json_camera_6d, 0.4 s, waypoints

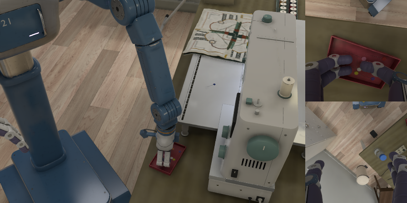R -305 106 653, 4 74 67, 82 -40 40, 126, tips 0 -75 146, 12 74 147, -12 74 147. L 45 192 1240, 2 72 70, 20 -68 70, 13, tips 0 16 129, 12 -15 130, -12 -15 131. Camera 1006, -2 -72 -69
{"right": {"position": [-0.305, 0.106, 0.653], "rotation": [-0.565, -0.539, 0.625, 0.825, -0.402, 0.398], "gripper": 0.126, "thumb": [0.000, -0.075, 0.146], "index": [0.012, 0.074, 0.147], "middle": [-0.012, 0.074, 0.147]}, "left": {"position": [0.045, 0.192, 1.240], "rotation": [-0.979, -0.124, 0.161, 0.202, -0.685, 0.700], "gripper": 0.013, "thumb": [0.000, 0.016, 0.129], "index": [0.012, -0.015, 0.130], "middle": [-0.012, -0.015, 0.131]}}

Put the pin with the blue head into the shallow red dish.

{"right": {"position": [-0.305, 0.106, 0.653], "rotation": [-0.565, -0.539, 0.625, 0.825, -0.402, 0.398], "gripper": 0.126, "thumb": [0.000, -0.075, 0.146], "index": [0.012, 0.074, 0.147], "middle": [-0.012, 0.074, 0.147]}, "left": {"position": [0.046, 0.139, 1.195], "rotation": [-0.993, -0.065, 0.095, 0.113, -0.691, 0.714], "gripper": 0.013, "thumb": [0.000, 0.016, 0.129], "index": [0.012, -0.015, 0.130], "middle": [-0.012, -0.015, 0.131]}}
